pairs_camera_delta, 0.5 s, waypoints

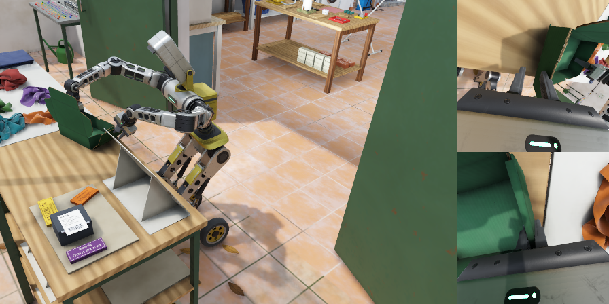R -840 -160 2134, -12 88 46, -83 -34 45, 9. L -548 -89 1945, -56 47 68, -62 -78 3, 30. Base. Camera 1114, 6 -84 -55

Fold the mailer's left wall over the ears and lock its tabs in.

R: position x=+0 y=+0 z=+0 rotation rx=+0.0 ry=+0.1 rz=+0.0 grip=-9 | L: position x=-48 y=-37 z=+17 rotation rx=+0.0 ry=-0.4 rz=+0.3 grip=+35 | base forward=+0 left=+0 turn_left=+0.0
